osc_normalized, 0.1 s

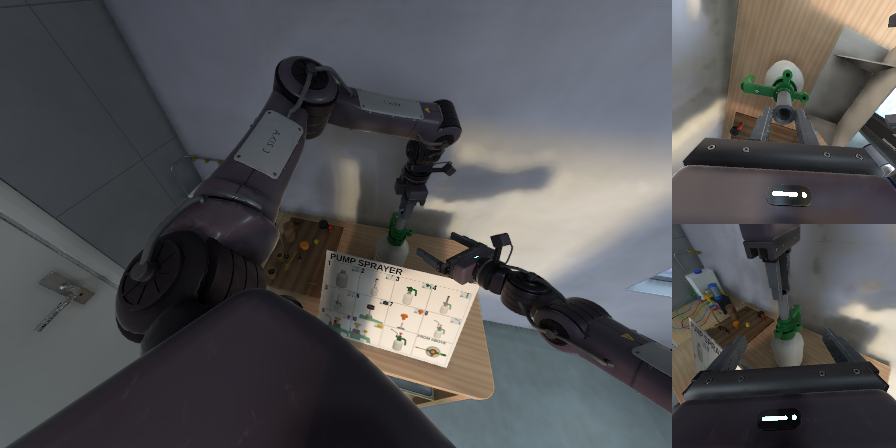R 554 145 320, 25 89 -38, 96 -27 0, 110. L 593 286 320, 0 0 -100, -66 -75 0, 32. Base. Head 48 48. Camera 111 60 808, 44 50 -75, 75 -67 0

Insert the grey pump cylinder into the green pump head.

[0.000, 0.000, 0.000, 0.000, 0.000, 0.000, -1.00, -0.001, -0.001, -0.090, 0.000, 0.000, 0.000, 0.53, 0.000, 0.000, 0.000, 0.000, 0.000]
